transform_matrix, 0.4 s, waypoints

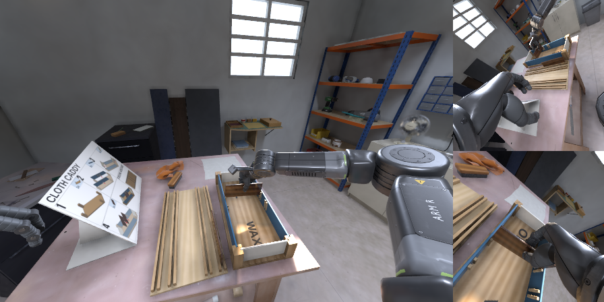R 544 -315 104, 5 1 -100, 98 -18 5, 0, tips 15 40 124, 23 54 125, 9 54 125, -10 43 56, -22 42 51. L 367 241 275, 10 -19 -98, -46 86 -21, 54, tips 15 -12 124, 24 -81 125, 6 -81 125, -10 -40 66, -21 -39 60. Base. Head -23 24. Camera 94 -36 541, 83 -35 -44, -39 -92 1
right matrix: 0.178 0.983 0.052 0.544 0.984 -0.179 0.014 -0.315 0.023 0.048 -0.999 0.104; gripper: 0.000; thumb: 0.015 0.040 0.124; index: 0.023 0.054 0.125; middle: 0.009 0.054 0.125; ring: -0.010 0.043 0.056; little: -0.022 0.042 0.051
left matrix: -0.884 -0.457 0.099 0.367 -0.468 0.864 -0.187 0.241 0.000 -0.211 -0.977 0.275; gripper: 0.054; thumb: 0.015 -0.012 0.124; index: 0.024 -0.081 0.125; middle: 0.006 -0.081 0.125; ring: -0.010 -0.040 0.066; little: -0.021 -0.039 0.060
base: 0.000 0.000 0.000
head: -0.396 0.425

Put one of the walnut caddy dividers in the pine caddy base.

right matrix: 0.169 0.984 0.054 0.543 0.985 -0.168 -0.024 -0.310 -0.015 0.058 -0.998 0.064; thumb: 0.019 0.068 0.110; index: 0.020 0.040 0.118; middle: 0.005 0.041 0.118; ring: -0.010 0.042 0.056; little: -0.021 0.042 0.051
left matrix: -0.884 -0.457 0.098 0.367 -0.468 0.864 -0.188 0.241 0.001 -0.212 -0.977 0.275; index: 0.024 -0.082 0.125
